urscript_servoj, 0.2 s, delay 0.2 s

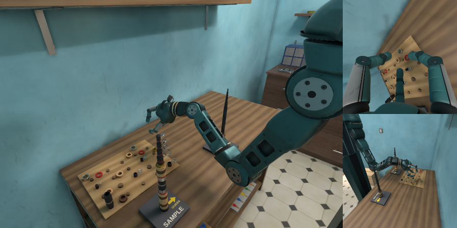R joints 18 16 107 36 -47 154, 631 -82 156, 67 13 -73, -74 -4 -68, 45, tips 0 -30 153, 27 15 152, -27 16 152. Torso joints 610. Base. Camera 110 446 625, 53 -69 -49, -80 -60 -3
servoj([0.3219, 0.2714, 1.8739, 0.6317, -0.8232, 2.6880])
rq_move(177)
set_thumb([0.000, -0.030, 0.153])
set_index([0.027, 0.015, 0.152])
set_middle([-0.027, 0.016, 0.152])
set_torso([0.610])
set_base([0.000, 0.000, 0.0000])

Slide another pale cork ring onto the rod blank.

servoj([0.1391, 0.3046, 1.6423, 0.5046, -0.6572, 2.7682])
set_index([0.026, 0.016, 0.153])
set_middle([-0.028, 0.015, 0.152])
set_base([0.000, 0.000, -0.0002])
